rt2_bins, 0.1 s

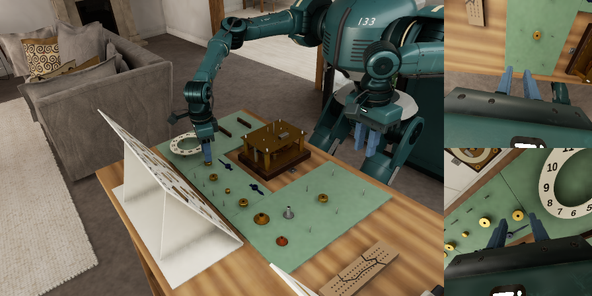R 601 -110 45, 0 0 -100, -35 -94 0, 44. L 393 286 171, 0 0 -100, -10 -99 0, 22. Base. Camera 976 634 621, -42 -72 -56, -82 56 -10

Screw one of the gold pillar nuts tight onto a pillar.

0 128 128 125 128 128 128 154 128 128 128 128 128 128 203 128 128 128
